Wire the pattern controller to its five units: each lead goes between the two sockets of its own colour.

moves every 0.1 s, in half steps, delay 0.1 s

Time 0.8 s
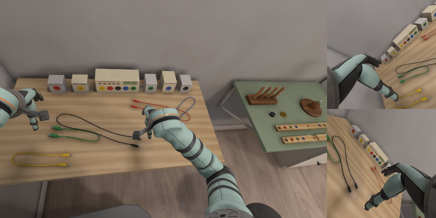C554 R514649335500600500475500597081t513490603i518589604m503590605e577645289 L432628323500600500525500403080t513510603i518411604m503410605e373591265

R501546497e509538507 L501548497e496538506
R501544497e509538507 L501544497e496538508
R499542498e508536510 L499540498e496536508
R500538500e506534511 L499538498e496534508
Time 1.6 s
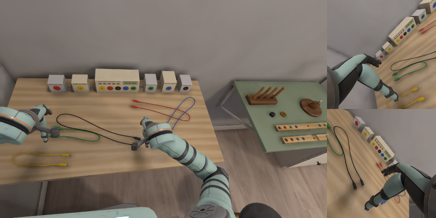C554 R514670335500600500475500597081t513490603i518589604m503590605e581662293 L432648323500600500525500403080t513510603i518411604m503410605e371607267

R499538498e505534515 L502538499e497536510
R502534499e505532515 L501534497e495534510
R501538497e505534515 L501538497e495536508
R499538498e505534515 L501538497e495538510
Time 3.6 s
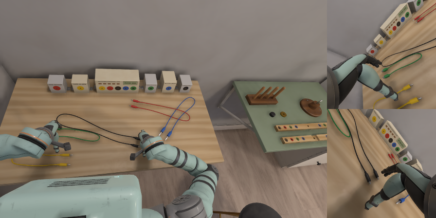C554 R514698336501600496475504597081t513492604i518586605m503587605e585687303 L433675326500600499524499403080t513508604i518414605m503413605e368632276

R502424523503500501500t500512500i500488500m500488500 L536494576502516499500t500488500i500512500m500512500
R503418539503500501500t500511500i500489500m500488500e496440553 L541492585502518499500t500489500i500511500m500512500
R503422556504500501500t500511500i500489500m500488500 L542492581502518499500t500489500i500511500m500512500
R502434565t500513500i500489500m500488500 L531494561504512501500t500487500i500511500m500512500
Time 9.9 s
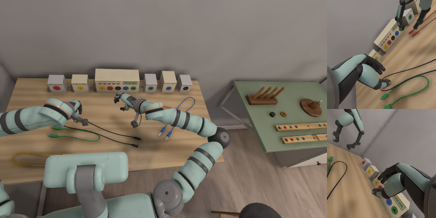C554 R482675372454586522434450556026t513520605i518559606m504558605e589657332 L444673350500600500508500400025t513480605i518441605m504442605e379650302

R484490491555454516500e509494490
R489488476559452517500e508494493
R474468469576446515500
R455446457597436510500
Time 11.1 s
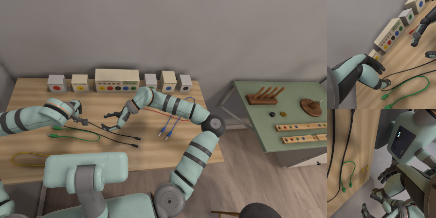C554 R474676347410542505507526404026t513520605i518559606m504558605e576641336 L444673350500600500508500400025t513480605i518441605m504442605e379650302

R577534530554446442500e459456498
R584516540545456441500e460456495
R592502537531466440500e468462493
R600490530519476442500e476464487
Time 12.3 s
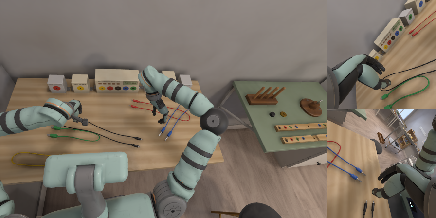C554 R528673360491600498575506434026t513520605i518559606m503558605e567620327 L444673350500600500508500400025t513480605i518441605m504442605e379650302

R519480495502510489500e492492495
R514484497501508491500e491494499
R509488497502504493500e492496501
R505492496e492500503
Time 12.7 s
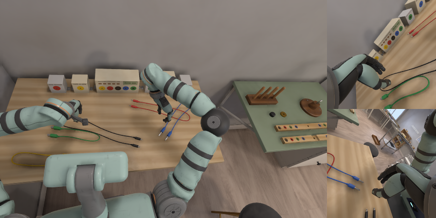C554 R533669360499600500570501429026t513520605i518559606m504558605e566618325 L444673350500600500508500400025t513480605i518441605m504442605e379650302

hold
hold
hold
hold
B502499499
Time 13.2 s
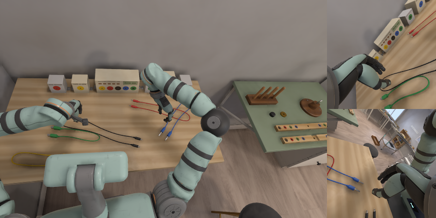C554 R533669360500600500570500429026t513520605i518559606m504558605e566617325 L444673350500600500508500400025t513480605i518441605m504442605e379650302

B510493495
B523485488
B534478482
B540474479
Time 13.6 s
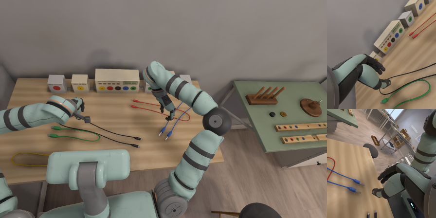C554 R536668363500600501569500428026t513520605i518559606m503558605e570617329 L447672355500600500506500400025t513480605i518441605m504442605e382650310

B539475480
B531480484
B518488490
hold
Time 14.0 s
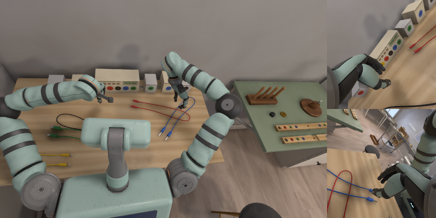C554 R552670382500600499565500424026t513520605i518559606m504558605e582617342 L463674379500600499500499400025t513480605i518441605m504442605e393650334

hold
hold
hold
hold
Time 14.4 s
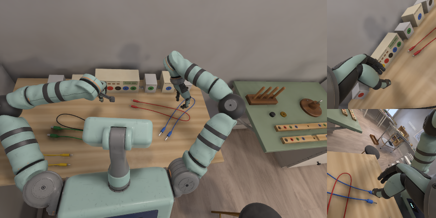C554 R553668380500600501564500423026t513520605i518559606m503558605e584617343 L464672378500600500499500400025t513480605i518441605m504442605e394650336

hold
hold
hold
hold
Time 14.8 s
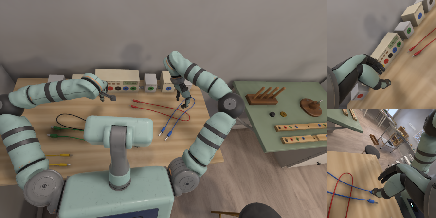C554 R553669382500600500564500423026t513520605i518559606m503558605e584617343 L464673379500600499499499400025t513480605i518441605m504442605e395650337

R499498498
R499502496500498500500
R493510488500496500500
R485526476500490500500
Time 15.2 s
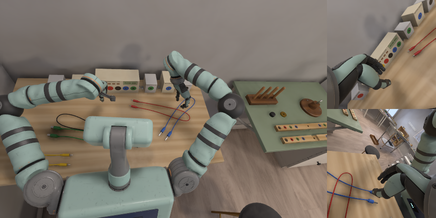C554 R553669381500600500565500424026t513520605i518559606m503558605e584618344 L464673379500600500499500400025t513480605i518441605m504442605e395650337

R474544465500482500500
R469556456500476500500
R465560451500474500500
R466558453501476502500
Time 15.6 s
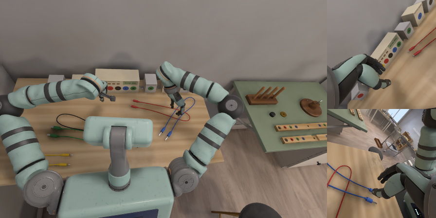C554 R548679374501600500574500433026t513520605i518559606m504558605e587624348 L464673379500600500499500400025t513480605i518441605m504442605e395650337

R471552460499478503500
R478540468498484501500
R486524478498492501500
R493512486
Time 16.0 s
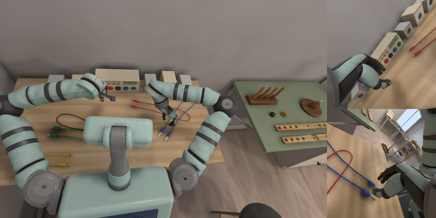C554 R541691366501600500584500446026t513520605i518559606m503558605e586632354 L464673379500600500499500400025t513480605i518441605m504442605e395650337

hold
hold
R499496498
hold
hold
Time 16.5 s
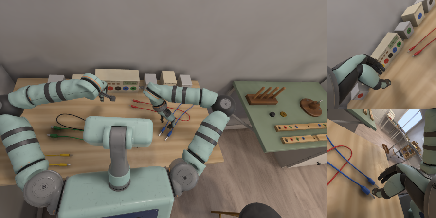C554 R540693364500600500585500447026t513520605i518559606m504558605e586633355 L464673379500600500499500400025t513480605i518441605m504442605e395650337

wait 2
R499512498
R499526498
R501538496
R501546496
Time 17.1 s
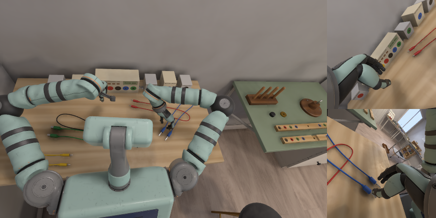C554 R540696364500600500585500447026t513520605i518559606m503558605e586635356 L464673379500600500499500400025t513480605i518441605m504442605e395650337

R499546498
R499540498
R499532498
R501522497
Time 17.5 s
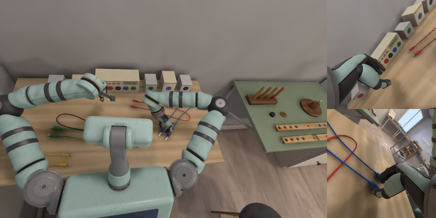C554 R540706364500600499585500447026t513520605i518559606m503558605e586641359 L464673379500600500499500400025t513480605i518441605m504442605e395650337

R501512497503500501500
R499506498
R499504498
hold
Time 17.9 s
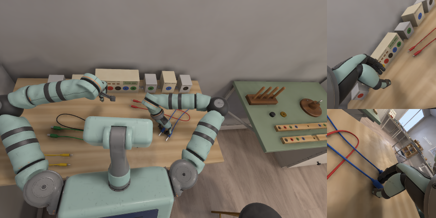C554 R540710364500600501585500447026t513520605i518559605m504558605e586643360 L464673379500600500499500400025t513480605i518441605m504442605e395650337

Rm500501500
hold
Rt500503500i500497500m500497500
R500502500t500505500i500495500m500495500
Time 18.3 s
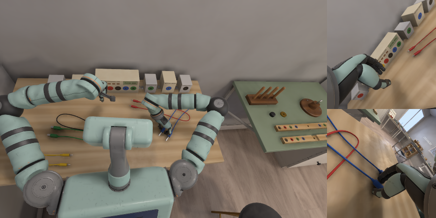C554 R540710364500600501585500447026t513520604i518559605m504558605e586643360 L464673379500600500499500400025t513480605i518441605m504442605e395650337

R500500500
Rt500505500i500494500m500495500
R500500500t500504500i500493500m500495500
Rt500504500i500492499m500495500
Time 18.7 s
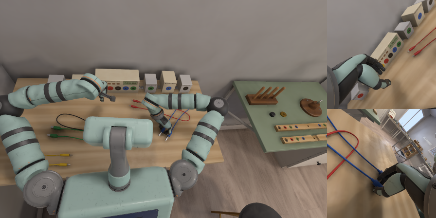C554 R540710364500600500585500447017t513525605i518557606m504553605e586643360 L464673379500600500499500400025t513480605i518441605m504442605e395650337

Rt500505500i500491499m500495500
Rt499500500i500492499m500500499
Rt500502499i500498499m500499499
Rt500510497i499494498m500496498
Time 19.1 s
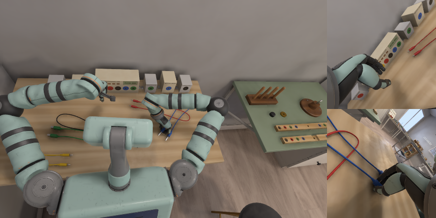C554 R540710364500600500585500447012t513526605i518551606m503551605e586643360 L464673379500600500499500400025t513480605i518441605m504442605e395650337

Rt502519494i499490496m500493498
Rt502523491i499486495m500492497
hold
Ri499486494m501491496
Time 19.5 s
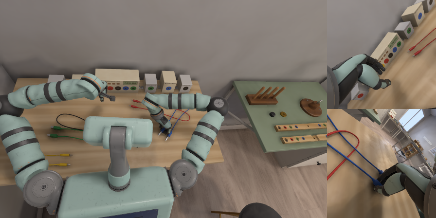C554 R540710364500600501585500447009t513528604i518550605m503550605e586643360 L464673379500600500499500400025t513480605i518441605m504442605e395650337

hold
R501498497
R499494492
R497486486
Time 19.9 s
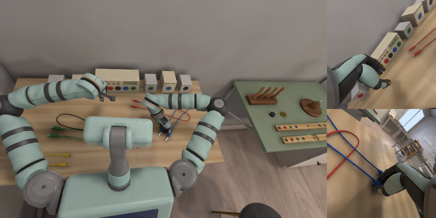C554 R540710364500600501585501447009t513528604i518550605m504550605e586643360 L464673379500600500499500400025t513480605i518441605m504442605e395650337

R494472477
R490460465
R488448455498510501500
R491440450496520501500
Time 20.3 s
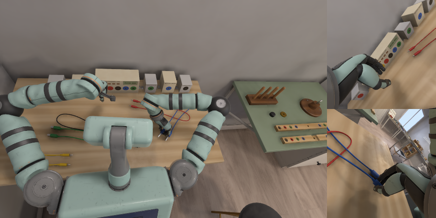C554 R539703358500600501584501446009t513528604i518550605m504550605e586641359 L464673379500600500499500400025t513480605i518441605m504442605e395650337

R493442451492528503500
R495444455493532505500
R496448459493532505500
R497450463493534505500
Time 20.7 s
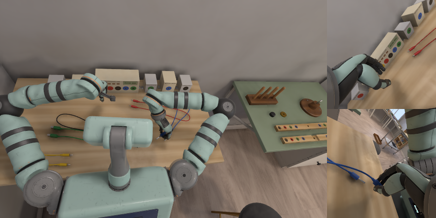C554 R537691348497600498571501429009t513528604i518550605m504550605e590639356 L464673379500600500499500400025t513480605i518441605m504442605e395650337

R498450465494534506500
R499450467494532506500
R501450468496532506500
R502450470496532506500
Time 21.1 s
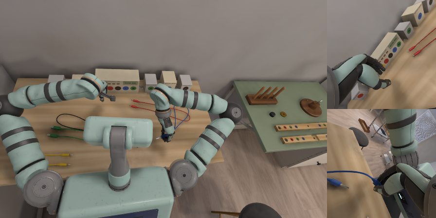C554 R537680341491599495550500414009t513528604i518550605m504550605e596638351 L464673379500600500499500400025t513480605i518441605m504442605e395650337

R502448471496532506500
R502446471496534506500
R503444473496534508500
R505442473496532508500
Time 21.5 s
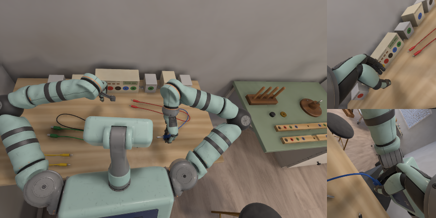C554 R537668335485599496526500404009t513528604i518550605m504550605e603637344 L464673379500600500499500400025t513480605i518441605m504442605e395650337

R506438475498532507500
R506432476498532507500e520492467
R509426478498530507500e516490469
R510420480500530506500
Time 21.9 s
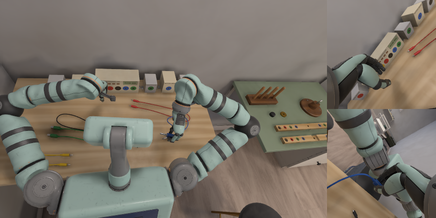C554 R538654330478598500502500400009t513528604i518550605m504550605e608636336 L464673379500600500499500400025t513480605i518441605m504442605e395650337

R509424484499526504500
R509434490499518504500
R506452494499510503500
R502470495500506500500
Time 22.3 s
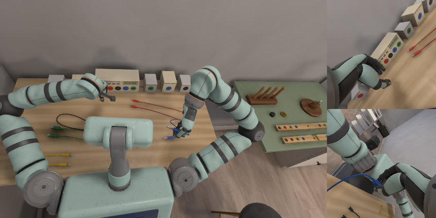C554 R541639327475597504485500401009t513528604i518550605m504550605e610634332 L464673379500600500499500400025t513480605i518441605m504442605e395650337

R501484497
R499494498
hold
hold
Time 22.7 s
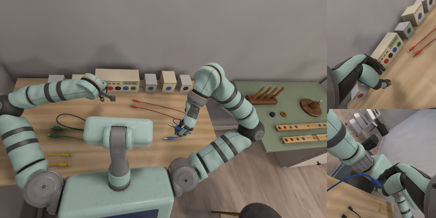C554 R541636327475597504483500402009t513528604i518550605m504550605e610634332 L464673379500600500499500400025t513480605i518441605m504442605e395650337

hold
hold
hold
hold
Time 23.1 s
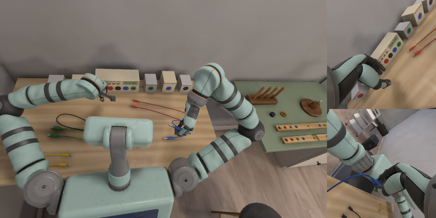C554 R541636327475597504483500401009t513528604i518550605m504550605e610634332 L464673379500600500499500400025t513480605i518441605m504442605e395650337

hold
hold
L501498497
L510502503
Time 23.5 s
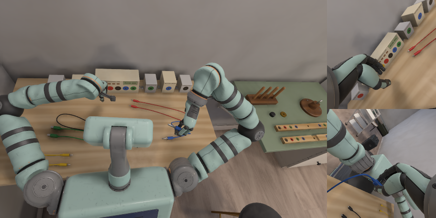C554 R541636327475597504483500401009t513528604i518550605m504550605e610634332 L464673379500600500499500400025t513480605i518441605m504442605e395650337

L522510509500502500500
L544520520500506500500
L561530529500510500500
L572536534502510499500
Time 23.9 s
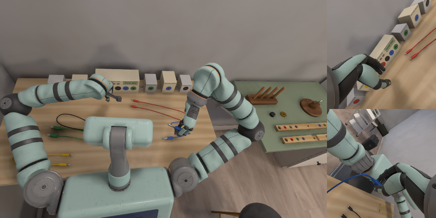C554 R541636327475597504483500401009t513528604i518550605m504550605e610634332 L472677383500600499496499400025t513480605i518441605m504442605e399652341

L574538535502510499500e562550542
L574538533502512499500
Rt503522491i499487495 L572538534502510499500
L563534528502508499500
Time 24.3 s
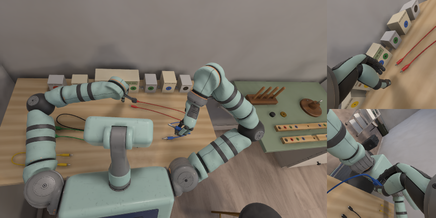C554 R541636327475597504483500401009t513528604i518550605m504550605e610634332 L488686391499600499488499401025t513480605i518441605m504442605e413660349

L551528522501508497500
L533520516
L520510508502502499500
L509502501
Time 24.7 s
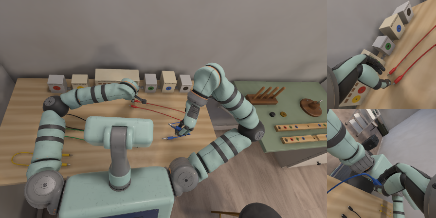C554 R541636327475597504483500401009t514528604i517550605m504550605e610634332 L498692396500600499484499401025t513480605i518441605m504442605e424666353

hold
hold
hold
hold
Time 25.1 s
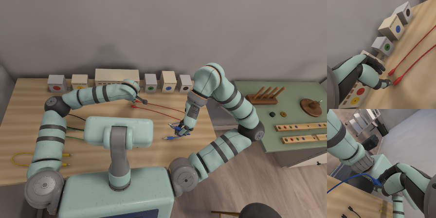C554 R541636327475597504483500401009t514528604i517550605m504550605e610634332 L499692396500600500484500401025t513480605i518441605m504442605e425666353

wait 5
L497496499
hold
hold
L499496496
Rt501522491i500487495 L499498496
L499510496
L499524496
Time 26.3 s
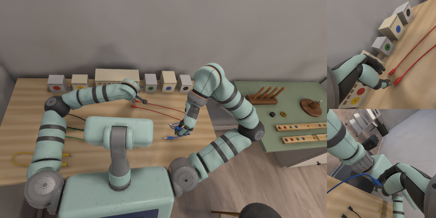C554 R541636327475597504483500401009t514528604i517550605m504550605e610634332 L499692396500600500484500401025t513480605i518441605m504442605e425666353

L497538499
L497546499
L499546496501500497500
L499540496
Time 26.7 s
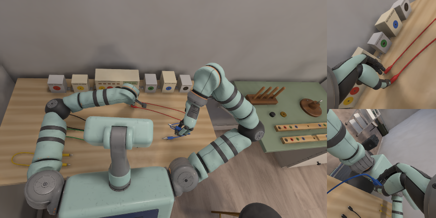C554 R541636327475597504483500401009t513528604i518550605m504550605e610634332 L499701396500600500484500401025t513480605i518441605m504442605e424672353

L499532496500500500500
L499524496
L499512498
L499506498
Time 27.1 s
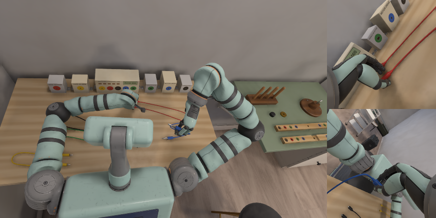C554 R541636327475597504483500401009t513528604i518550605m504550605e610634332 L499709396500600500484500401025t513480605i518441605m504442605e423677353

hold
hold
hold
L501498497t500497500i500503500m500503500
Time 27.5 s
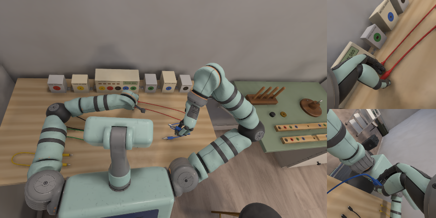C554 R541636327475597504483500401009t513528604i518550605m504550605e610634332 L499710396500600500484500401025t513479605i518441605m504442605e423678353

L501498496t500495500i500505500m500505500
Lm500505500
Lt501494500i500505500m500505500
L499498498t501494500i500505500m500505500
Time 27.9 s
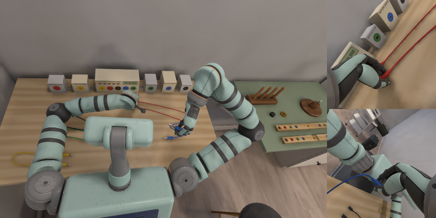C554 R541636327475597504483500401009t513528604i518550605m504550605e610634332 L499710396500600500484500401019t512477605i518445605m504446605e424678353

Lt500494500i500505500m500505500
Lt500494500i500505500m500505500
Lt500493499i500505500m500506500
Lt501493498i500503499m500502499
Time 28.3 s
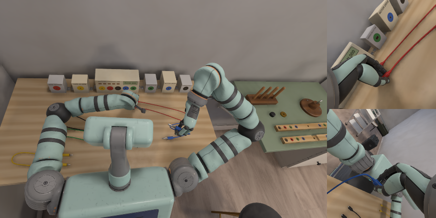C554 R541636327475597504483500401009t513528604i518550605m504550605e610634332 L499709396500600500484500401010t512473605i518450606m504451606e424678353

Lt502484494i499508496m500504497
Lt503476490i499513494m500507496
Lt503474488i499515493m500508495
Lt503475489
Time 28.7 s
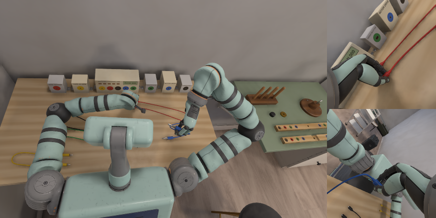C554 R541636327475597504483500401009t513528604i518550605m504550605e610634332 L499710396500600500484500401007t513471605i517452605m503452605e424678353

hold
L497496499m501508496
L495488498t502476489
L492478496
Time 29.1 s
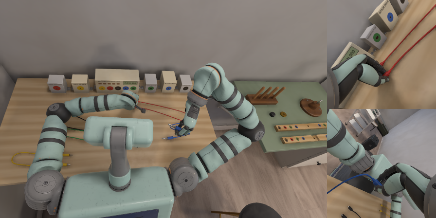C554 R541636327475597504483500401009t513528604i518550605m504550605e610634332 L499710396500600500484500401006t513471605i517452605m503452605e424678353

L478462493500506500500
L461448491500514500500
L435446485500526500500e436498481
L413450482500536500500
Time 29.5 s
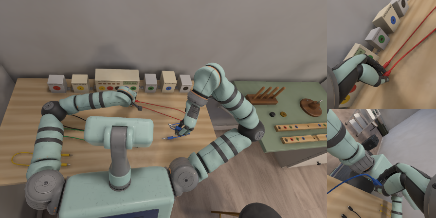C554 R541636327475597504483500401009t513528604i518550605m504550605e610634332 L494702395500600500478500402006t513471604i517452605m503452605e418674352

L400458481500542500500
L395466480500544500500
L391474480498544501500
L389480481498546501500e427526444
